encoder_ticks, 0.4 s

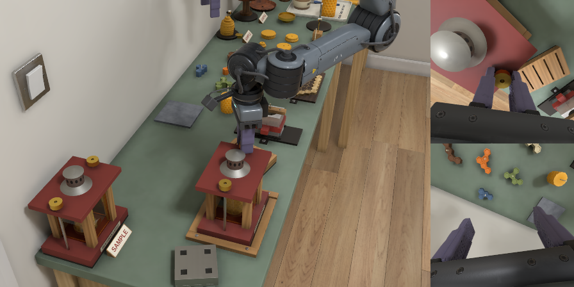R joints -35 -1 9 136 24 -102 -31, 218 -326 268, 0 0 -100, 0 100 0, 94. L joints -14 -9 20 108 -69 -94 -140, 305 249 170, 0 0 -100, -12 -99 0, 26. Torso joints 788. Base. Camera 639 1112 869, -23 -76 -60, -96 29 0
1651,2042,2156,3595,2318,882,1691,94,1891,1941,2279,3273,1261,979,455,26,788,0,0,2048

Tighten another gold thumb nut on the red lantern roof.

1652,2042,2156,3595,2318,882,1692,94,1897,1936,2288,3269,1234,975,383,41,788,0,0,2048
